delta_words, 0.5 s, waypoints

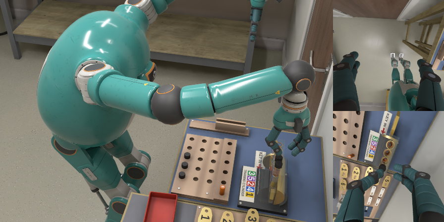R 314 804 792, 6 100 0, 98 -6 18, 21, tips 0 -19 146, 12 19 146, -12 19 147. L 315 771 1367, 0 100 0, -22 0 -98, 126, tips 0 75 145, 12 -74 147, -12 -74 147. Base. Camera 974, 0 65 76, 100 0 0

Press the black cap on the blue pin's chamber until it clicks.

R right 5 down 7 tipaway 0 open 1t500500500i500500500m500500500 L right 0
